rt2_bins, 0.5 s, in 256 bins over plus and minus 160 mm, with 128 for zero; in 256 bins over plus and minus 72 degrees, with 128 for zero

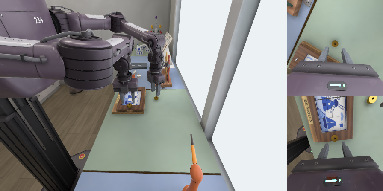R 371 133 90, 1 8 -100, 100 -2 1, 43. L 514 267 62, 0 0 -100, 54 -84 0, 43. Base. Camera 494 -423 482, -6 84 -54, 100 5 -4

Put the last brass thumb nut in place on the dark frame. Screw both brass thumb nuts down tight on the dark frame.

0 128 141 120 120 129 129 156 133 132 115 128 128 144 156 128 128 128
